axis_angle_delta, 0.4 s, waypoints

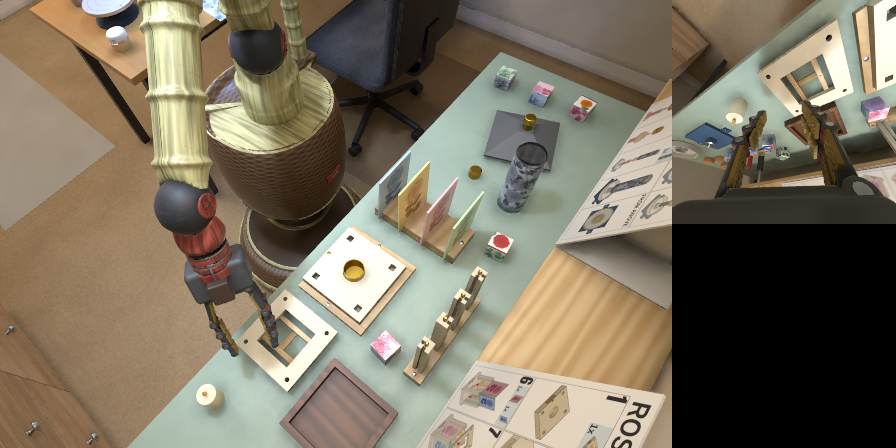R 418 -521 101, 36 -26 -90, 60 80 0, 58. Camera 723 -582 848, -35 38 -86, 82 57 -9

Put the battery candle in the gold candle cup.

position: -2.9 -11.3 0.1; rotation: -0.60 -0.53 -0.61 3.1
